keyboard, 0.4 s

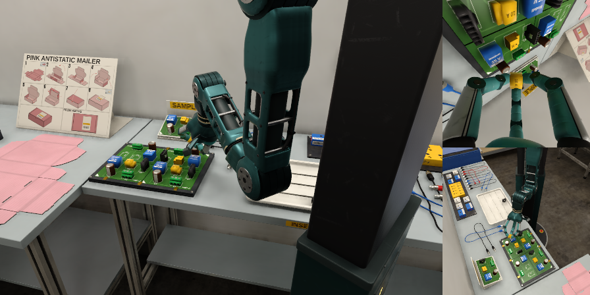R -86 437 842, -36 65 67, -40 -76 52, 21, tips 0 -19 151, 17 10 152, -15 9 151. Base. Camera 534, 0 49 87, 100 1 0

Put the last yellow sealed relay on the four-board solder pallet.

> a65 w12 i6 q26 l20 x15
